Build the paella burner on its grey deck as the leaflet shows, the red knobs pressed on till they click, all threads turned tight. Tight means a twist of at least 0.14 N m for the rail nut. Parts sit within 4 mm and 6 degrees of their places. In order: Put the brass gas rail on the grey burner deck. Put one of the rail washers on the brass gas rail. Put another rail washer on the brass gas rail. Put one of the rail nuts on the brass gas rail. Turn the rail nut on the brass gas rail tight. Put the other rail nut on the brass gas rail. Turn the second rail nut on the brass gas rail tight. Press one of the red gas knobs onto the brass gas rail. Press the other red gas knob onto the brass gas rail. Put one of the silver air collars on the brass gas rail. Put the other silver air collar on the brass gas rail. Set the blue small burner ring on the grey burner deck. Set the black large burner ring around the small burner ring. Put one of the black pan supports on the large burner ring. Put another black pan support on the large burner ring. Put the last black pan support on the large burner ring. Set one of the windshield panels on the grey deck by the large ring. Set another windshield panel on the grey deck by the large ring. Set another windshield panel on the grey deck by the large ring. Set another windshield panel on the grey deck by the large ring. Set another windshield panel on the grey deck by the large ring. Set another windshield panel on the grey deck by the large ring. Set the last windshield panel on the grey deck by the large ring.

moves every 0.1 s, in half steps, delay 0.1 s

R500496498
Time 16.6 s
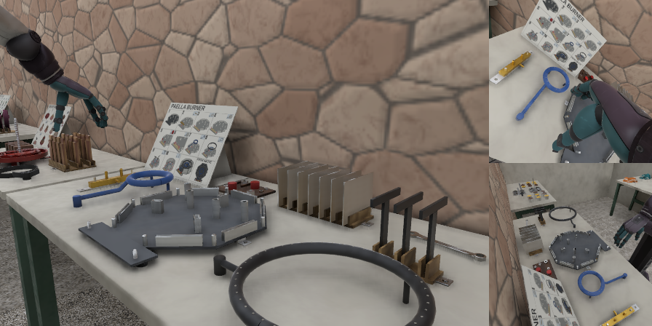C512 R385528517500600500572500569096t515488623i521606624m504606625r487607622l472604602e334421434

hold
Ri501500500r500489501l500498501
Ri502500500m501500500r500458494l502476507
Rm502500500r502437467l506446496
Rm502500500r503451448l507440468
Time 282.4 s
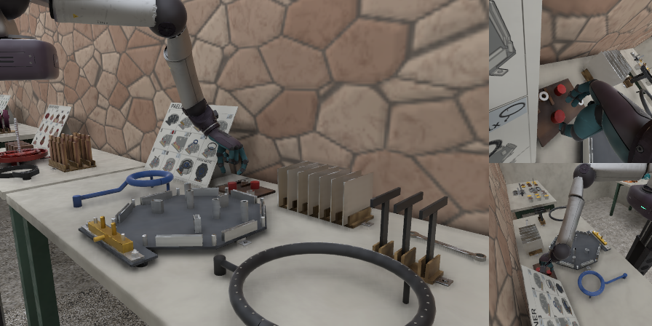C512 R486571560500600499596500472041t515519625i524575626m506575626r490540566l479539560e452461499

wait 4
R498496496
hold
hold
R500494496
hold
hold
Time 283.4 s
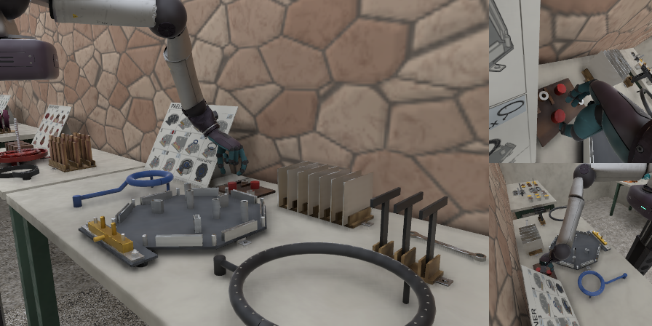C512 R486572559500600500596500472041t515519625i524575626m506575626r490540566l479539560e452461499

hold
R498510496
R498526496
R498544496
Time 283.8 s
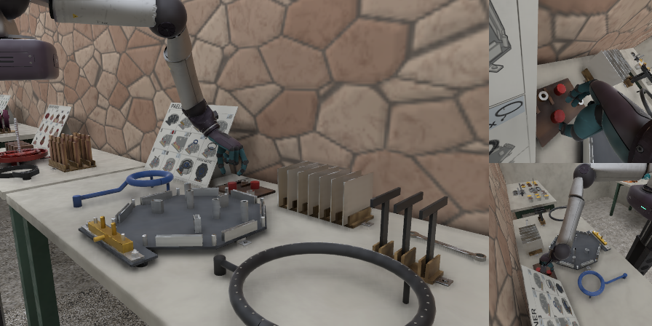C512 R486572559500600500596500472041t515519625i524575626m506575626r490540566l479539560e452461499

R498552498
R498550498
R500540498
hold
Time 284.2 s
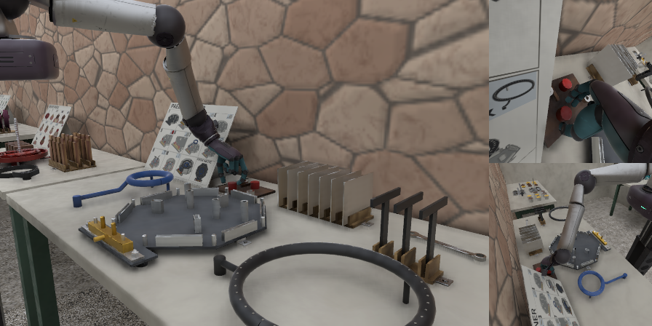C512 R486580559500600500596500472041t515519625i524575626m506575626r490540566l479539560e451467501

R498510498
hold
hold
hold
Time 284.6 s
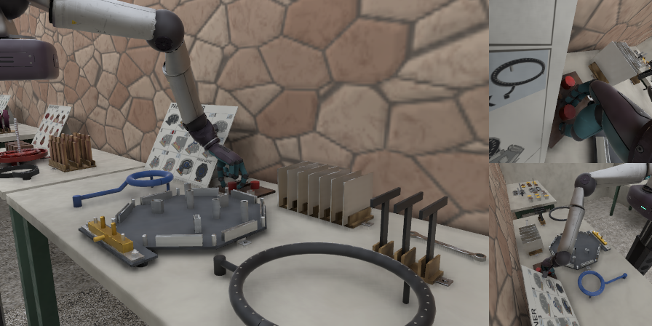C512 R486583559500600500596500472041t515519625i524575626m506575626r490540566l479539560e450469502

Rt500507500i500493500m500494500
hold
Rt500506500i500493500m500494500
hold
Rt500509498i499494498m500495498r500500499l500500499
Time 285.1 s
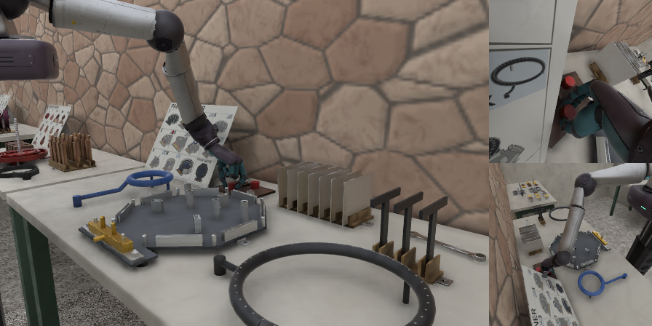C512 R486583559500600500596500472028t515526625i524568626m506568626r490540566l479539560e450469502

Rt501518495i498490497m500491497r500500497l500500497
R500494496t502521493i498489496m500490496
R500478496t502519494i499489497r500500497l501500497
R500460496m500492497r500500497
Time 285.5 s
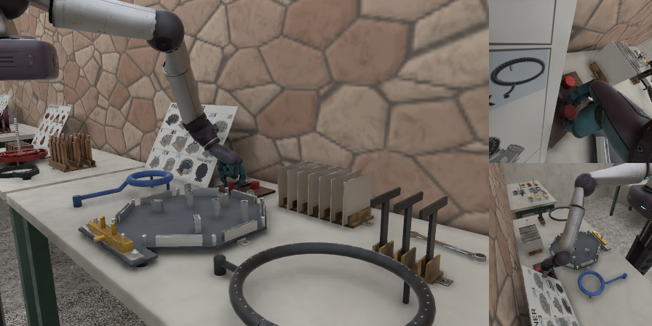C512 R486583559500600500596500472022t515529624i523566625m506565625r490540563l479539557e450469502

R497442492500498500500t501517495i499490498r500500497l501501498
R492436485500496502500t501516495i498491498m500493498r500500497l500500498e519454466
R481438456500492502500t501515496m500494498r500501497l500500498
R466444421500486500500t501513496i499492498m500495498l500500498
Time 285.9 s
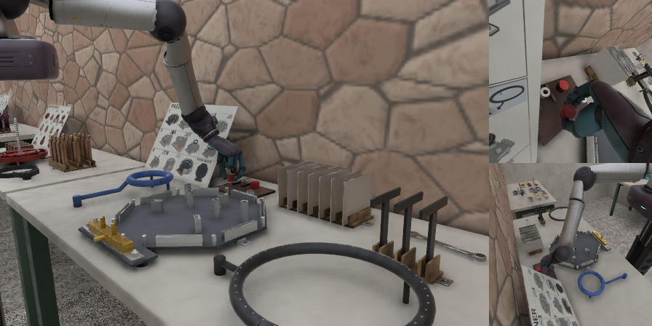C512 R486575558500600500596500473022t515529624i524565625m506565625r490540560l479540554e452463499

R450448385500480500500t501512497i499493498r500501498l500501498
R439448359500474500500t501510497i499494498m499496498r500501498
R434448346500472502500m499496499l500501499e515414370
R429448340500470502500t501510498r499501499l500501499e504420363
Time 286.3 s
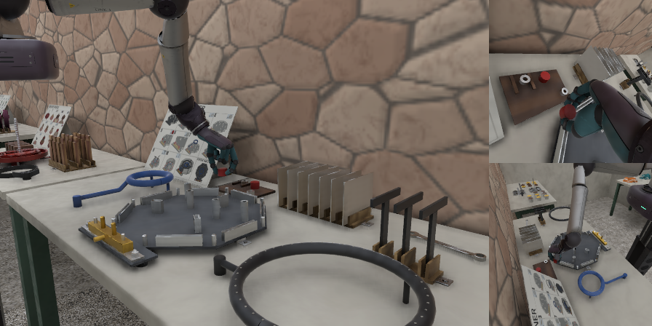C512 R479567541500600500599500484023t515528624i524565625m506565624r490541557l479540552e456452485

R427452341500470502500t502513497i499493499m500495499r499501499
R425458339500470502500t502515496i499492498m500494498r500502499l500501499
R425464339500470500500e474436362
R425472337500470502500t501513497m500495498e461450359
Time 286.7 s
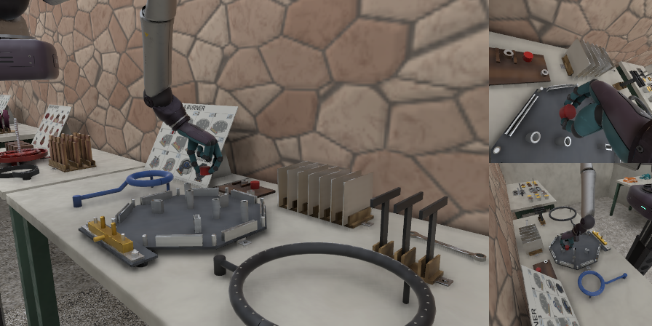C512 R468560516500600500600500500022t515528624i524565625m506565625r490543556l478542551e456439464

R425482337500472502500t501512497i499493498e453458356
R425490335500470502500t501511498m500496499e438468352
R425498337500470500500t501510498i499494499e428472349
R423506337500470500500i499495499m500497499e412482346
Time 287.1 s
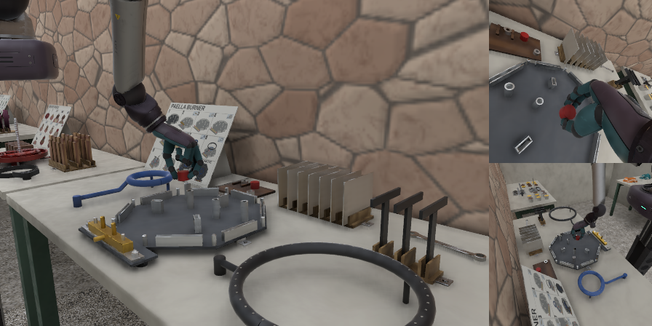C512 R457557490500600500599500516023t515528624i524565625m506565625r490543556l478542551e449432441

R425514339500470500500t501509498e398486348
R425520339500470500500t501507498i499496499m500498499e382490353
R425522341500470500500t501506499r500499501l501499501e369490363
R426524345500470500500t500505499i500497499m500499500r500499502l501499502e356496374
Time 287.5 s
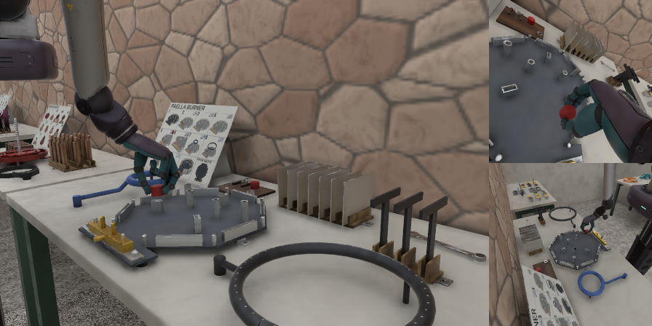C512 R446560465500600500595500532023t515528624i524566626m506565625r490543556l478542551e435430417

R434528364500474502500t500506499i500496499r500499502e367498395
R444532387500478502500
R462540425m500498499
R478544458498492500500
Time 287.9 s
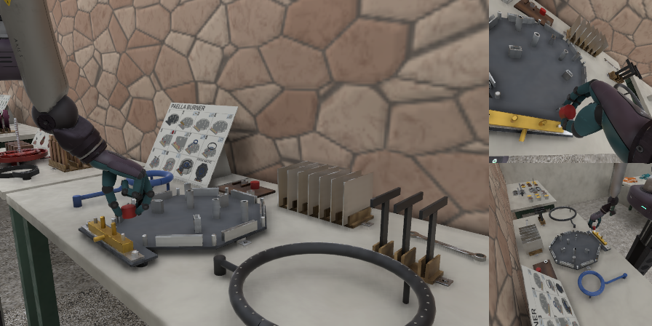C512 R436564444500600500589500545023t515527625i524566625m506566625r490542558l479541553e414430400

R490536485
hold
hold
hold
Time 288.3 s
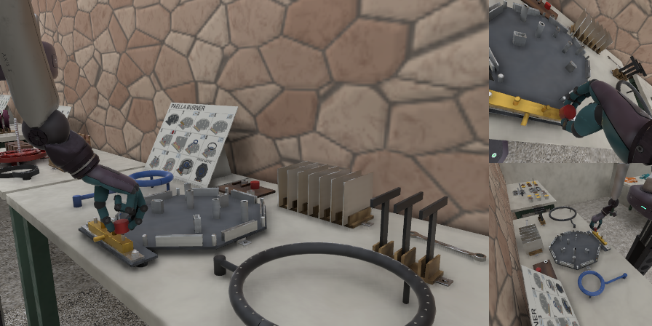C512 R434570440500600500588500547023t515527625i524566625m506566625r490542558l479541553e410435396

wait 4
R500498504
hold
Rt502506498r499500501l500500501
hold
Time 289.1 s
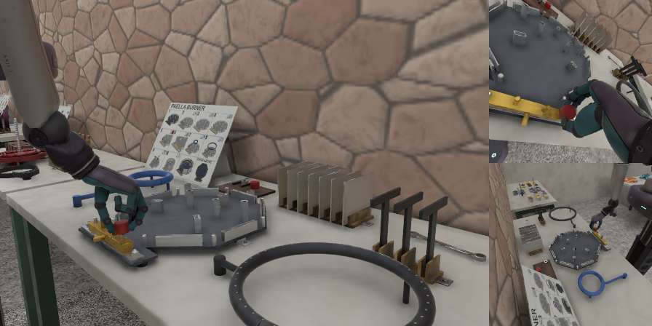C512 R434570440500600499588500547023t515527625i524566625m506566625r490542558l479541553e410435396

R498496502
Rt501510498i499495499m500497499r500500499
Rt501514497i499493498m500495499l500500499
Rt501515496i498492498m500494498r500501498l500501498
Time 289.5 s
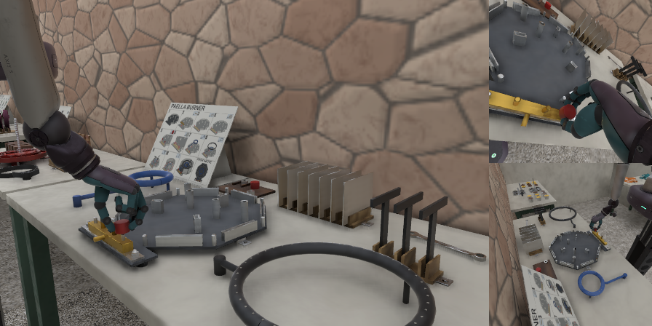C512 R434570441500600500588500547023t516528624i524566626m506566625r490542559l478541554e410435396

R498500502t501513497r500501498
R500504502t501511497i499493498m500496498
R500506502t501510497i499494498m500497499
R500506500t500509498
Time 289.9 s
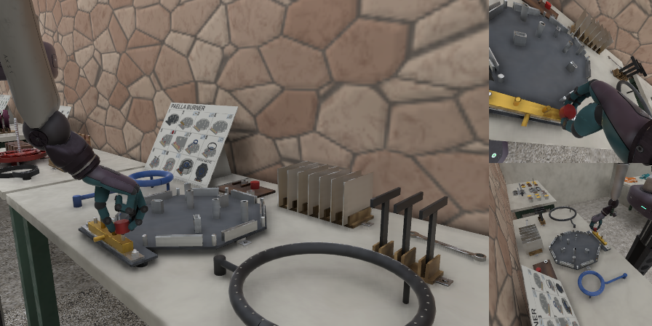C512 R434570441500600499588500547022t516528624i524566626m506565625r490543557l478542552e410436396

R498508500i499494499l501500499
R498510500t500511497
R498510502t501511497i499493498
R500510502
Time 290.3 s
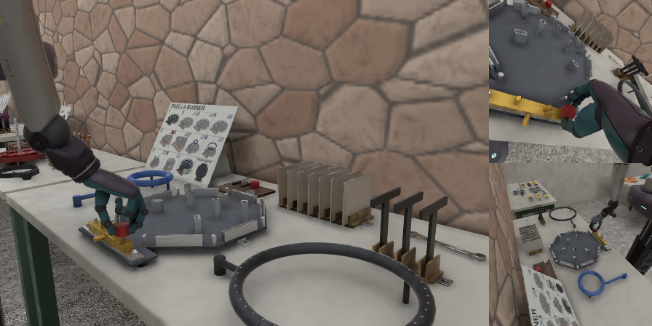C512 R434572441500600500588500547023t515528624i524566626m506565625r490543556l478542551e411437396

Rt501509498i499494498
hold
Rt501510498
hold
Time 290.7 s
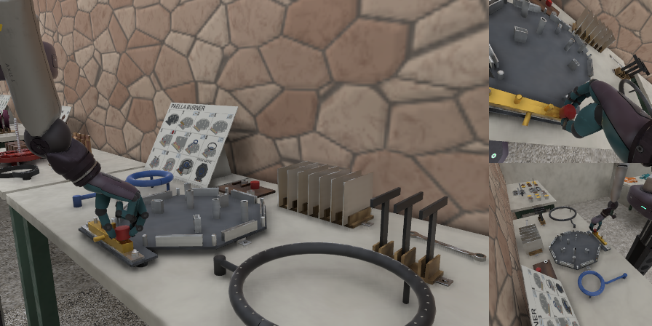C512 R434574441500600499588500547023t515528624i524566625m506565625r490543556l478542551e411439396

Rt501511497
hold
Rt501513497i499493499m500496499
R498502502t502522493i499488497m500491497r500500501l500499501
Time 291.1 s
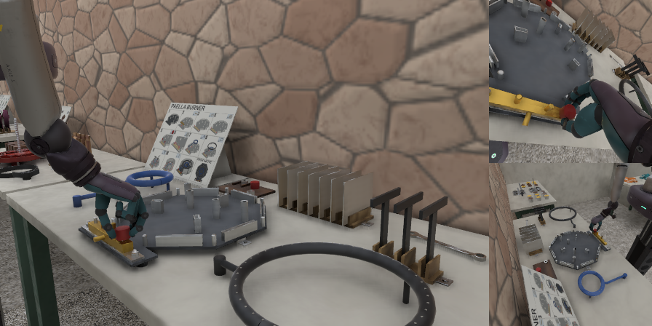C512 R434574441500600499588500547022t515528624i524566625m506565625r490543556l478542551e411439396

R498508502t504533487i498482494m500486494
R498512502t504533486r500500499
R500514502t503531487l500501499
R498516502
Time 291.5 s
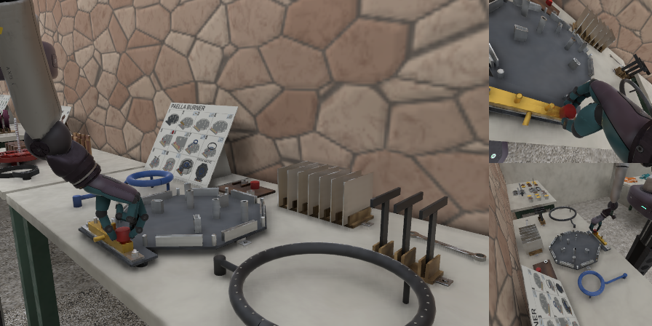C512 R434575440500600499588500547020t515529624i525565625m506564625r490543557l478541552e411440396

R498520502t504532487m499486495
R498520502t505531487m499487495
R498518502t504531488i497484495m500487495
hold
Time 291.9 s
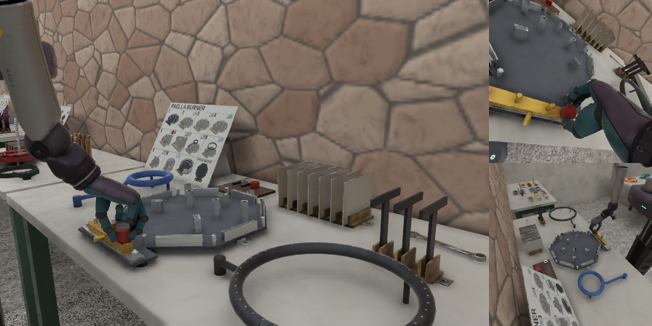C512 R435575441501600500588499547020t514529624i524564625m506563624r490543556l478542551e411441396

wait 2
R498510502
R496502502
R498494502
R498490502
R498490502t505530489i497485495r500501500e492494497
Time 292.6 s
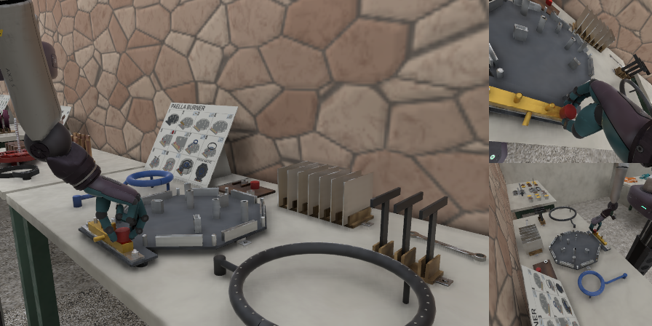C512 R435575440501600500588500547020t513529624i525564625m507563624r490543556l478542551e411441396

Rt504526491i497487496m499489496e494492497
hold
hold
Rt503520494i499490497m500492497
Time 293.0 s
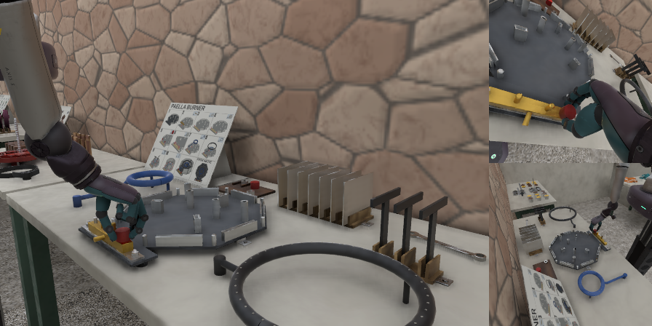C512 R435575441500600500588500547021t514528624i524564625m506564625r490543556l478542551e410440396

Rt501507498i500497499m500497499
Rt500499500i500501500m500501500
Rt500497500i499503500m500503500
Rt500496500i500505500m500505500
Rt501490500i500511500m500512500r500498503l501498503
Rt501492500i500509500m500509500r500499503l500499503
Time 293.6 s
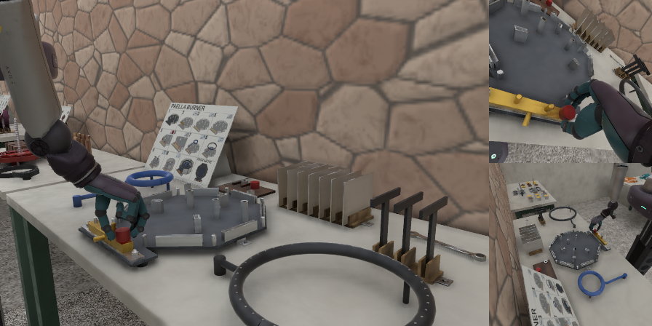C512 R435574441500600500588500547030t514524624i524569625m506568625r490543556l478542551e410440396

R498498500t501496500i500504500m500505500r500498506l501498506
Rr500499504l500499504
hold
R498494500r500500502l500500502
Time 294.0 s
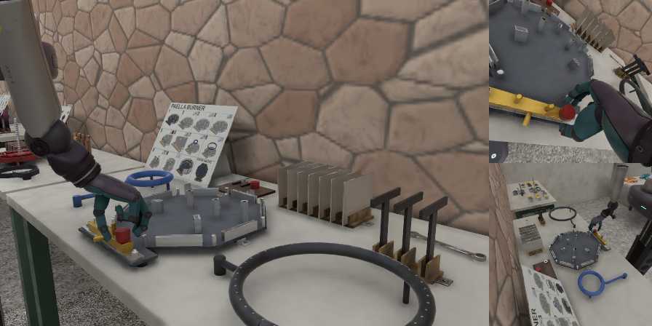C512 R434574441500600500588500547043t515518624i524575626m506576625r490541562l478539557e410439396

R498478502r500500502
R500460502r500500502l501500502
R503446508r500500502
R510442519500498500500
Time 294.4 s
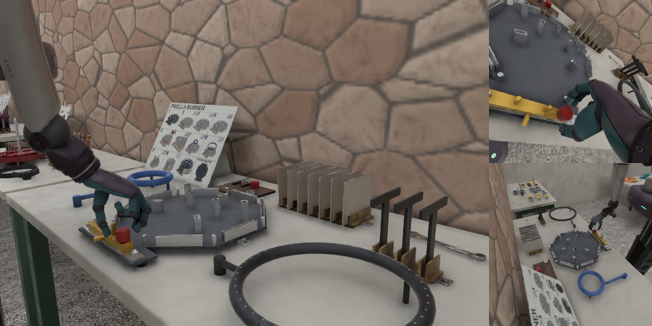C512 R435571441500600499588500547043t515518624i524575626m506576625r490541564l479539559e410437396

R525448548500496500500r500499501
R542456578500494500500
R561462608500492500500
R574464629500492500500
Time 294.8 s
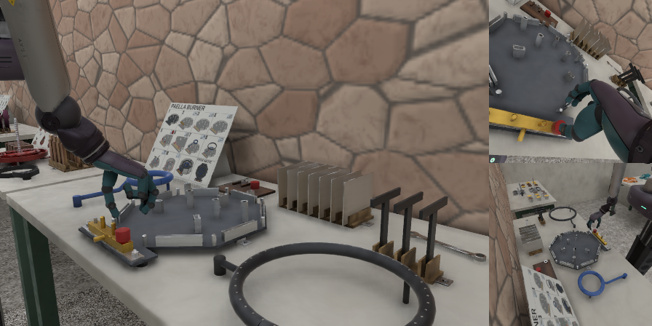C512 R439563448500600500587500549043t515518624i524575626m506576625r490540566l479539559e415429400

R579462641500490500500
R581462646500490500500
R582464648500490500500
R582468648500490500500e582474634
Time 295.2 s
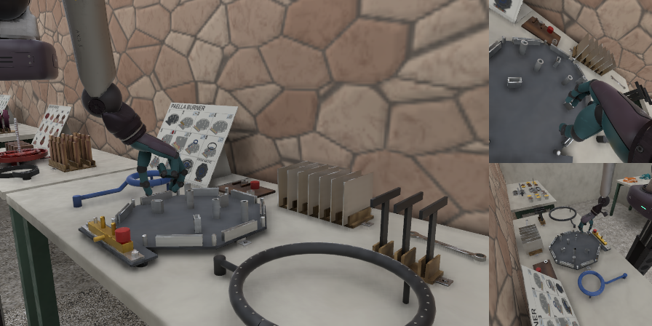C512 R452558469500600499585500553043t515518624i524575626m506576625r490540566l479539559e432425417

R582474650500490500500
R584480650500490500500
R582488652502490500500
R582494650502490500500
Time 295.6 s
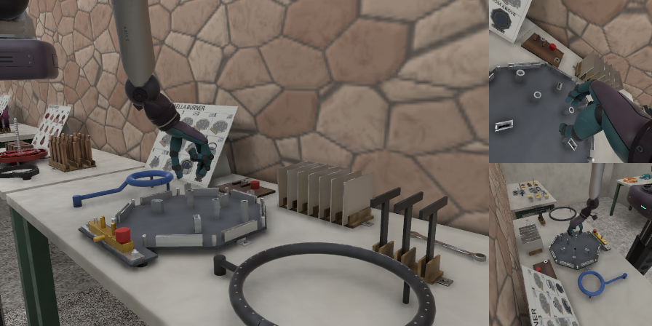C512 R465555492499600499582501558043t515518624i524575626m506576625r490540566l479539559e445421439

R582500650502490498500
R584506648500490498500
R584514648500492498500
R582520648500492500500
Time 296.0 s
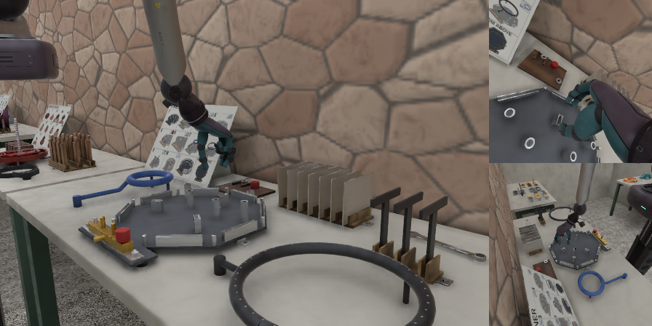C512 R479555516500600500578501562043t515518624i524575626m506576625r490540566l479539559e451422460

R582526648502490500500
R581528646502490498500
R581530644502490498500
R579532639500492498500
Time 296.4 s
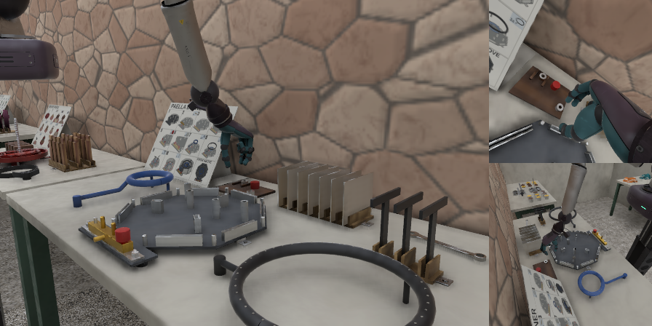C512 R492560539499600500575501566043t515518624i524575626m506576625r490540566l479539559e454428481

R567534622500492498500
R552536597500494498500
R535540563
R519542530
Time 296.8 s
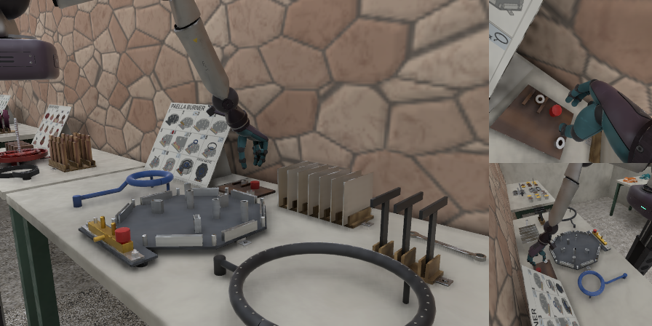C512 R503566558499600499572501569043t515518624i524575626m506576625r490540566l479539559e452440499

R507532511
hold
hold
hold
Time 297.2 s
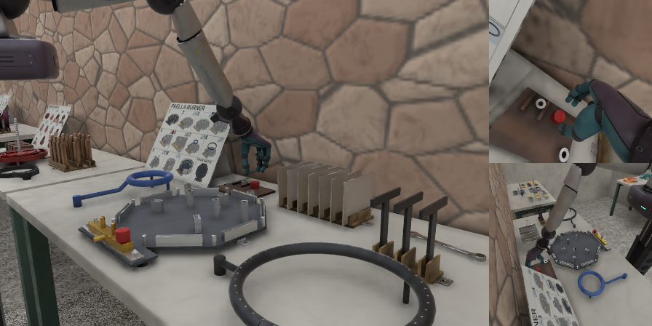C512 R505572561500600500572501569043t515518624i524575626m506576625r490540566l479539559e452447502

hold
hold
hold
R500496496
R499496494
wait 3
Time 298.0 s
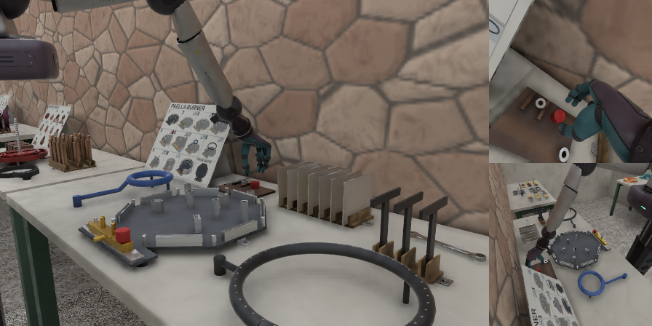C512 R505572560500600500572500569043t515518624i524575626m506576625r490540566l479539559e452447502

R498510498
R498524496
R498542496
R500552496
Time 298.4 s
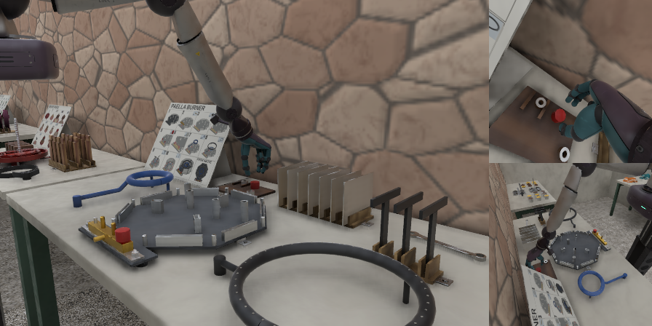C512 R505573560500600500572500569043t515518624i524575626m506576625r490540566l479539559e452449502

R498550496
R498540496
R498524498
hold
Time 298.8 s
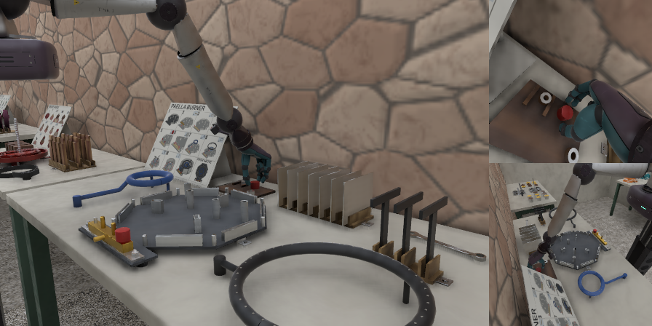C512 R505581560500600500572501569043t515518624i524575626m506576625r490540566l479539559e452457501

R498502498502498500500
hold
hold
R500498498500500500500
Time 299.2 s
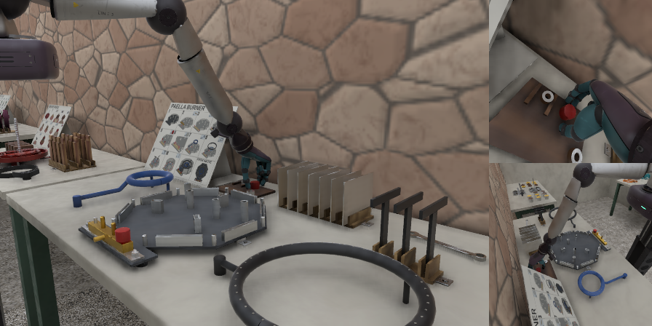C512 R505583560500600500572500570043t515518624i524575626m506576625r490540566l479539559e452459501

hold
hold
hold
Rt500506500i500494500m500494500
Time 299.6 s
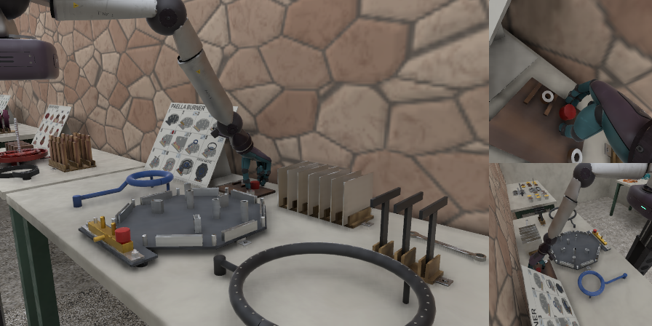C512 R505583560500600500572500570043t515518624i524575626m506576625r490540566l479539559e452459501

Rt500511500m500489500
Rt500505500i500494500m500495500
Rt500504500i500494500m500495500
Rt501506499i499496499m500497499
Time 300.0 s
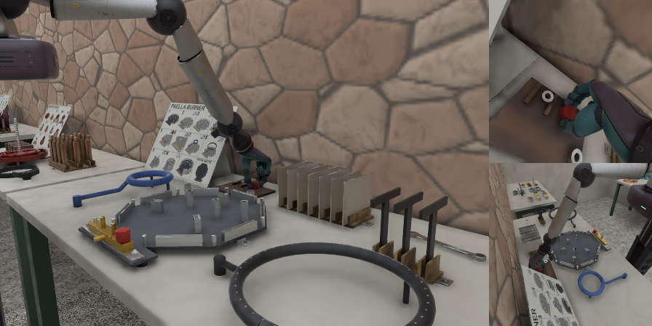C512 R505583560500600500572500570028t515526625i524568626m506568625r490540566l479539559e452459501

Rt502519495i498491498m500490497r500501498l500500498
R498492498t503529489i498487495m500486494r500500497
R498478498t502523492i499488496m500488495r500500497l501500497
R498462498t501520494r500500497
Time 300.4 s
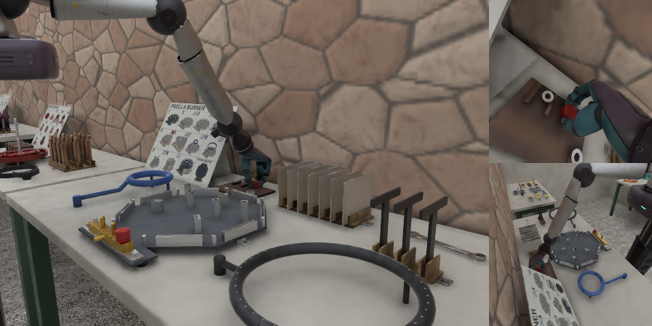C512 R505583560500600500572500570021t515530624i524566625m506566625r490540563l479539557e452459501

R498444496t501517494i498490497m499489496r500500497l501501498
R491436489t501515495i498492498m499491497r500500497l500500498
R473440471500498500500t501513497i498494499m500493498r500500497l500500498
R448448447500496500500t501512497l500500498
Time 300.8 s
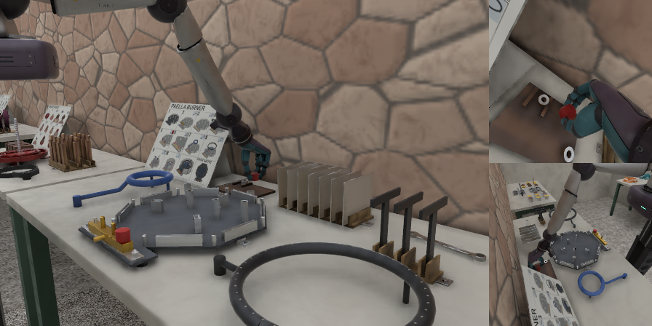C512 R504575560500600500572500570022t515529624i524566625m506565625r490540560l479540554e452452500

R424452421500494500500t500511497r500501498l500501498
R404452403500492500500t500510498m500494498l500501498e515426394
R392450390500492502500t500509498i500495499r499501498
R386450385500492502500t500509498l500501499
